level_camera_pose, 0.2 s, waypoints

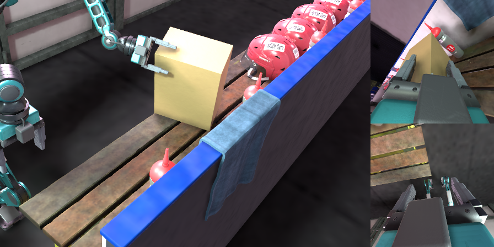R -285 732 645, 0 100 0, -61 0 -79, 94. L 53 762 1168, 97 11 -21, -20 86 -47, 79. Camera 1577, 10 67 74, 99 -14 0
R429683411500600500439500421094 L513691542597511479480586453079

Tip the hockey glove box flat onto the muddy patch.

L510694532597510480483592465078
